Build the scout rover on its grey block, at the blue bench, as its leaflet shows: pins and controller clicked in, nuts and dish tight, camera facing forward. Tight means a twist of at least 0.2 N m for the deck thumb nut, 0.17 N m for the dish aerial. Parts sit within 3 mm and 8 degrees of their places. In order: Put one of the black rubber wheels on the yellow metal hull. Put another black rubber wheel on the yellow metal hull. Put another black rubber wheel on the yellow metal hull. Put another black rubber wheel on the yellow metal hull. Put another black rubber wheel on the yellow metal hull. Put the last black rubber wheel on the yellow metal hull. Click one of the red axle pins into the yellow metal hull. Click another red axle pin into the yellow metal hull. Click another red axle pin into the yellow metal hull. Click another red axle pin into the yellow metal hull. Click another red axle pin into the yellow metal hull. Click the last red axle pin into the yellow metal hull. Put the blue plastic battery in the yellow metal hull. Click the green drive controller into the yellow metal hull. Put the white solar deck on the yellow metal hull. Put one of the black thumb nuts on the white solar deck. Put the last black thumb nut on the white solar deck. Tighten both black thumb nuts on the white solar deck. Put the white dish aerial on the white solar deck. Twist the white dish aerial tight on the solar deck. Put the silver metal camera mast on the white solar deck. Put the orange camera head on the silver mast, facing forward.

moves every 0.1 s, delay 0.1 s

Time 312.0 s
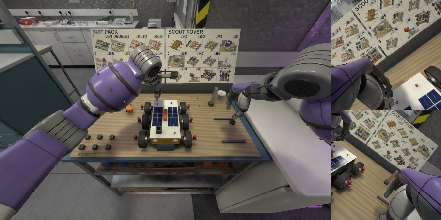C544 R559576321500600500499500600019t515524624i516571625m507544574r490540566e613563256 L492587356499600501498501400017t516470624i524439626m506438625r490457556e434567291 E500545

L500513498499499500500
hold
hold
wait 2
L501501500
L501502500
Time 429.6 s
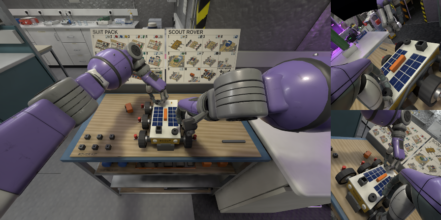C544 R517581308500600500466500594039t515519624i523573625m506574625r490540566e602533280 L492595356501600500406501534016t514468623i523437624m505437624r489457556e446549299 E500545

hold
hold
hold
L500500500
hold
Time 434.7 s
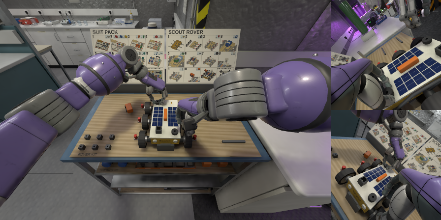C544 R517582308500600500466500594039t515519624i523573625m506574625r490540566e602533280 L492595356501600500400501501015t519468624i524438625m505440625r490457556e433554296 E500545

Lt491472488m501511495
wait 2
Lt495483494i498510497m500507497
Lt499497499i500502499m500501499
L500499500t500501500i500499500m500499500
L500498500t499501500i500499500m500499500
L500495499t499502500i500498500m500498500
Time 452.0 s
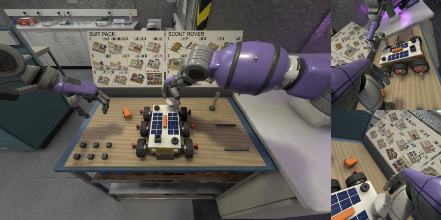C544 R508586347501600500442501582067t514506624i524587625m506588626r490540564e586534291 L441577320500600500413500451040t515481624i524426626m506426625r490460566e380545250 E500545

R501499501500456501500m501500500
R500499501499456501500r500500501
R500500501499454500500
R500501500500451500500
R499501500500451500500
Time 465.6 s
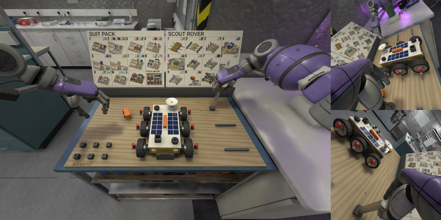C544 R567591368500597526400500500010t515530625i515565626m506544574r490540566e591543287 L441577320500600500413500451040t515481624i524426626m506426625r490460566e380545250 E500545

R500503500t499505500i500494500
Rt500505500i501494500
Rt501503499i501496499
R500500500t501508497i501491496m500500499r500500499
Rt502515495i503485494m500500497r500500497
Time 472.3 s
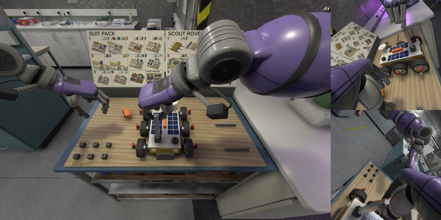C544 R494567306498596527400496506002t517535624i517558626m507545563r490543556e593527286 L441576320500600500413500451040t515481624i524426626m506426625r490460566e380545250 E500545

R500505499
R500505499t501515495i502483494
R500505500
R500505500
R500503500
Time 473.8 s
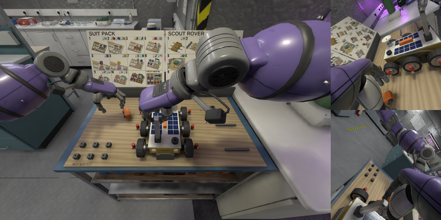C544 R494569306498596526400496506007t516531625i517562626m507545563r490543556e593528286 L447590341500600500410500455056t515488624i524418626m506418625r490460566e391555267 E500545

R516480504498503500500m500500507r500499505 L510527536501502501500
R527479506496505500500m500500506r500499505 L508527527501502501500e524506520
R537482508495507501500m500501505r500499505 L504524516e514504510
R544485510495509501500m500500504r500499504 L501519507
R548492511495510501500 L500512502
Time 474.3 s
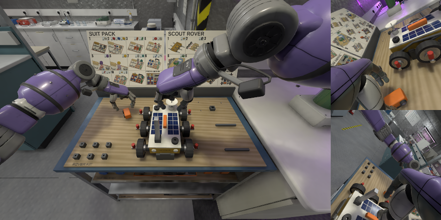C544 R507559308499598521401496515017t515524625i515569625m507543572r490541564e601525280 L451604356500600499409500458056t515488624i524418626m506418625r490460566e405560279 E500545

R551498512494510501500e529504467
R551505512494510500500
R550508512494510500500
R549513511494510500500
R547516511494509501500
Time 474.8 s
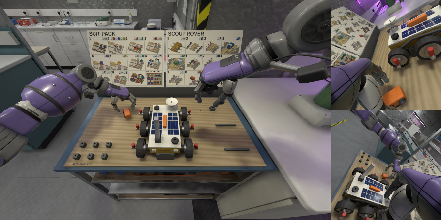C544 R534560314500599511406497533017t515524625i515569625m507543573r490541566e615528263 L451606356500600500409500458056t515488624i524418626m506418625r490460566e406561279 E500545

R544521511495509501500
R540524510495508500500
R535526508496507500500
R527523506497506500500
R521519505498504500500
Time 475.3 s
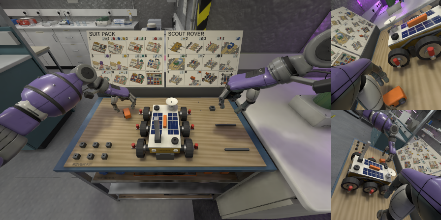C544 R554570318500600503411498546017t515524625i515569625m507543573r490541566e621533251 L451606356500600500409500458056t515488624i524418626m506418625r490460566e406561279 E500545

R514513504499503500500
R508507502
hold
hold
hold
L500506500500501500500t500494500i500506500m500506500
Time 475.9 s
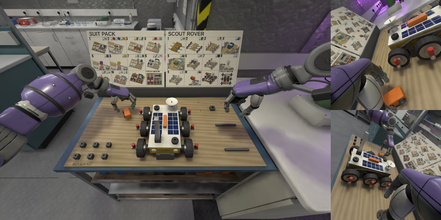C544 R561576320500600501414499550017t515524625i515569625m507543573r490541566e623535248 L451606356500600500409500458056t515488624i524418626m506418625r490460566e406561279 E500545

L501513499t500488500i500511500m500511500
L501515499t500488500i500512500m500512500
L500513500t500489500i500511500m500512500
L499507500t500497500m500505500
L500503500t500497500m500504500
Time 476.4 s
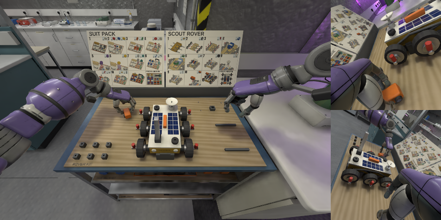C544 R561576320500600501414499550017t515524625i515569625m507543573r490541566e623535248 L452611356500600500409500459031t515476625i524431626m506430625r490460566e407563279 E500545

Lt500494499i499504499m500504499
R500500500499500500500 Lt502478493i498511496m499510496r500500498
Lt504466486i497517494m499516493r500500497
Lt503470489i498515495m499513494
Lt503472491m500514495r500500497
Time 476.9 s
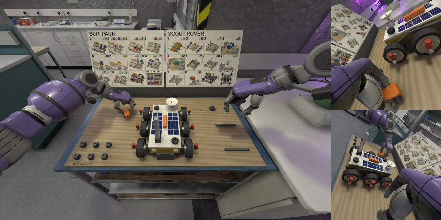C544 R561576320500600500414500550017t515524625i515569625m507543573r490541566e623535248 L451612356500600500409500459025t515473624i523434625m506434625r490459564e407563279 E500545

Lt502474491m500513495r500500497
L500499500t502478493i499512497m500511496
L500492499t501483495i499510498m499508497r500500497
L501482498500499500500t501486496i499508498m499507498
L506474493499495499500t501489497i499506498m499505498r500499497
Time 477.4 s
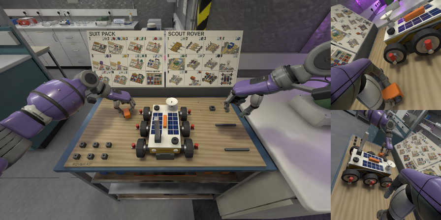C544 R561576320500600500414500550017t515524625i515569625m507543573r490541566e623535248 L452611356500600500409500459025t515474624i524434626m507434625r490459560e407563279 E500545

L512470487498491499500t501491498i499505499m500504499
L517467481497487499500t501489498i499506499m500505499r500499498
L520465477496484499500t501483496i499509498m500508497r500499499
L522465475496482499500t502480494i499510497m500509496r500499499
L523465474496481498500t501482495
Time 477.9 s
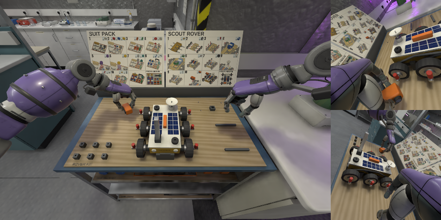C544 R561576320500600500414500550017t515524625i515569625m507543573r490541566e623535248 L458595348501600496418499443026t515474624i523434626m506434626r490458557e400559275 E500545

L523467473496481498500t501484496m500508498r500499499e492486498
Re500496500 L523468474496482498500i499509498
L522469474496482498500i499508498
L522470475495482498500t501485496
L523471474495482499500t501487497i499507498m499507497
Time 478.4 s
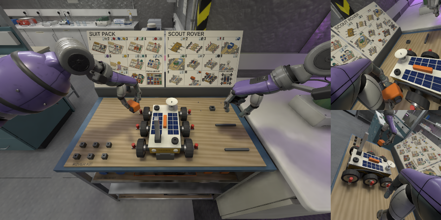C544 R561576320500600500414500550017t515524625i515569625m507543573r490541566e623534248 L470578334506599492441497419025t515474624i524435626m507434626r490457555e397552275 E500545

L523471474496482499500t501489498i499506499m499506498
L523471473496481499500t501490498m499505498
L522473474496481499500t501491498i499505499
L522475475495482499500t501492498m500504498r500500501
L521478476496483499500t501493499i500504499m500503499e521478519
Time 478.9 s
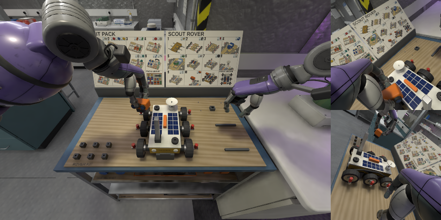C544 R561577320500600500414500550017t515524625i515569625m507543573r490541566e623534248 L482563320512599488472491404026t515475625i524435626m506434626r490457555e404545283 E500545

L520483478496485499500r500501502e517472515
L517489481497487499500t501489498i500505499m500504499e513473511
L511500487498491499500t501490498e507482505
L506509493498495499500t501491498i499504499e501493501
L502508498t501493499m500503499
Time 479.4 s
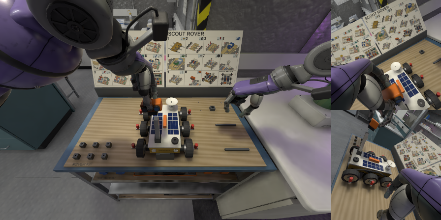C544 R561576320500600500414500550017t515524625i515569625m507543573r490541566e622534248 L491555310517598486495487401026t515475625i524435626m506434626r490458557e412533290 E500545

Lt501494499i499503499r500500501
Lt500495499i500503499r500501502
hold
Lr500501502
L500502501t501492498
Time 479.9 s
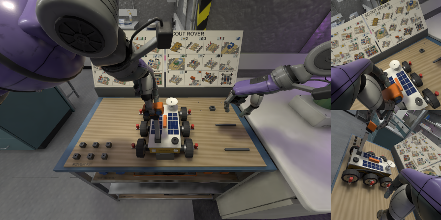C544 R561576320500600500414500550017t515524625i515569625m507543573r490541566e623534248 L492558309518597485498485401027t515476625i524435626m506434626r490459559e411533290 E500545

L500504501501499501500t501491498i499504499
L500504501t501490498m500504499r500499499
L501503500t501488497i499506498m500506498r500499498
L502502499t501487497i499507498r500499497
L502500498
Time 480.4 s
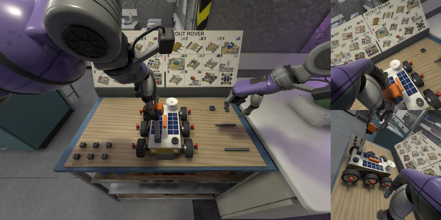C544 R561576320500600500414500550017t515524625i515569625m507543573r490541566e623534248 L492559309517598486499486401026t515475624i524434626m507434626r490458559e412534290 E500545

L503500497t501486497m499507497r500499498
L503500496e500494500
L503500497e500491500
L503499497r500500499e501490500
L504500496504500504500e508489504
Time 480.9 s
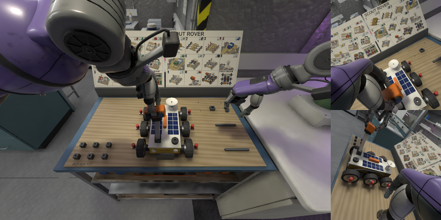C544 R561576320500600500414500550017t515524625i515569625m507543573r490541566e623534248 L493560308517598486499486401026t515475624i524435626m506434625r490457556e412532290 E500545

L505499495510501509500e515479506
L505501494512501512500e519474507
L505501495511501511500e519472505
L502502498507501507500e512481502
L499501501e502487498
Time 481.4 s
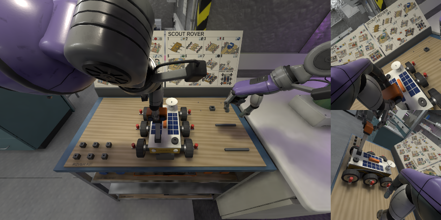C544 R561577320500600500414500550017t515524625i515569625m507543573r490541566e622534248 L495560306502600501498501400026t515475624i524435626m506435625r490457556e419522293 E500545

L498503501e497493497
L498502501e497494497
L499502501e498493497
L499504501t501487497m500506498e499495498
L499503501e499496499
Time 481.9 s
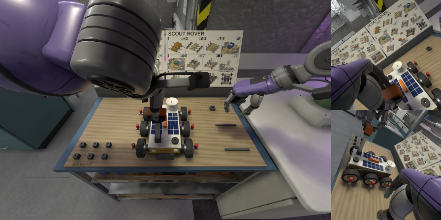C544 R561576320500600500414500550017t515524625i515569625m507543573r490541566e623534248 L495561306500600503498503400026t515475624i524435626m506435625r490457556e419516291 E500545

L499503501
hold
L500501500
hold
hold
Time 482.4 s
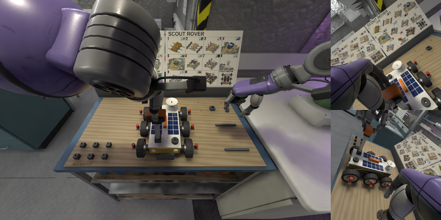C544 R561576320500600500414500550017t515524625i515569625m507543573r490541566e623534248 L494563307500600503498503400026t515475624i524435626m506434625r490457556e419516291 E500545

Lt501490498i500505499m500504499
Lt500497500i500502500m500501500
L500499500t500501500i500499500m500499500
L500498500t500501500
L500496500t500502500i500498500m500498500
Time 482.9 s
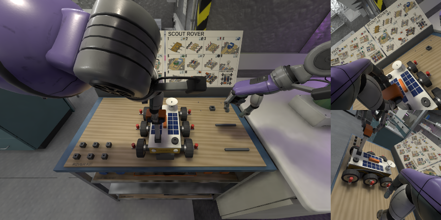C544 R561576320500600500414500550017t515524625i515569625m507543573r490541566e623534248 L494562306500600503498503400028t515477625i524434626m506433626r490457556e419516291 E500545

L500492500t500502500i500497500m500498500
L499487500t500505500i500493500m500494500r500501502
L496483501t500509500i500488500m500489500r500501505
L484485502t500514500i500485500m500485500r500501505
L470490503t500516500i500483500m500483500r500501505
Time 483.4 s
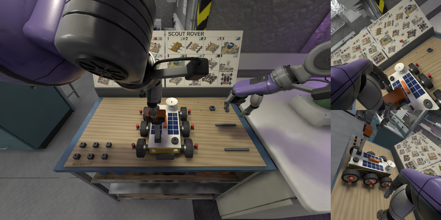C544 R561576320500600500414500550017t515524625i515569625m507543573r490541566e622534248 L493556307500600503498503400045t515484625i524424626m506424626r490458559e418514290 E500545

L458495503t500518499i500483499m500482499r500501505
L452497503t500518499i500483499m500482499r500501505
L449498504t501516498i499487499m500483499e453512460
L449498504m500489500e457510455
L449498504i500495499
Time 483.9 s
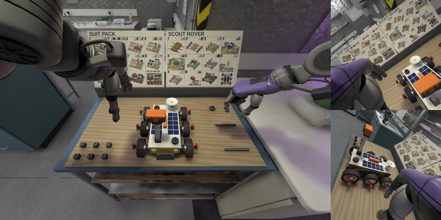C544 R561576320500600500414500550017t515524625i515569625m507543573r490541566e623534248 L472554309501600503498503400094t515508624i524400625m506399625r490460566e397518275 E500545

L451497504
L457497504
L465498503i500499500
L472499503
L480500502
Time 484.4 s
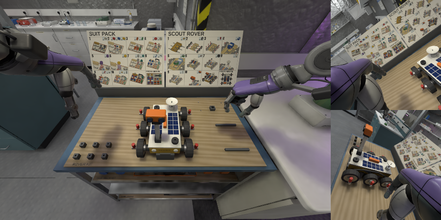C544 R561576320500600500414500550017t515524625i515569625m507543573r490541566e623534248 L447553311501600503498503400096t516512623i524394624m506394625r490460566e381524253 E500545

L489500501
hold
hold
hold
hold
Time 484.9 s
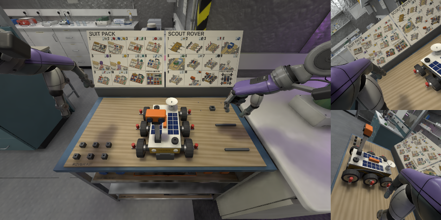C544 R561576320500600500414500550017t515524625i515569625m507543573r490541566e623534248 L443553311500600503498503400096t516512623i524394624m506394625r490460566e379526248 E500545

hold
hold
hold
hold
hold
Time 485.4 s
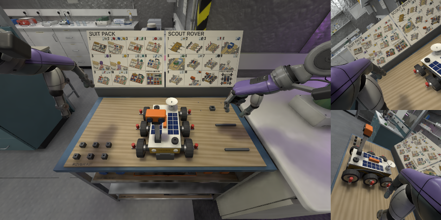C544 R561576320500600500414500550017t515524625i515569625m507543573r490541566e623534248 L443553311500600503498503400096t516512623i524394624m506394625r490460566e379526249 E500545

hold
hold
hold
hold
hold
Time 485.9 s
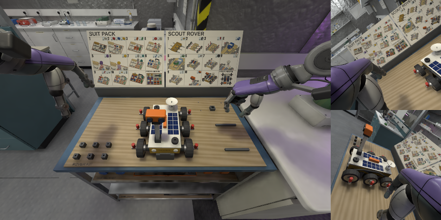C544 R561576320500600500414500550017t515524625i515569625m507543573r490541566e623534248 L443553311500600503498503400096t516512623i524394624m506394625r490460566e379526249 E500545

done
